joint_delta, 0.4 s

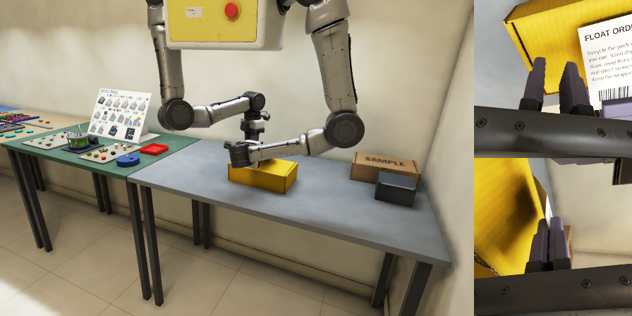R joints 4 23 -100 96 -74 -97 19, 173 -61 138, 97 -4 -24, 24 -1 97, 0. L joints -16 -7 -33 109 -15 -99 2, 249 7 146, 0 0 -100, -45 -89 0, 20. Torso joints 582. Base. Camera -758 -396 503, 84 39 -37, 43 -90 2

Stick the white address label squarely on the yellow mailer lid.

R503490492472508496521499 L517481478455491514527500 B500500500
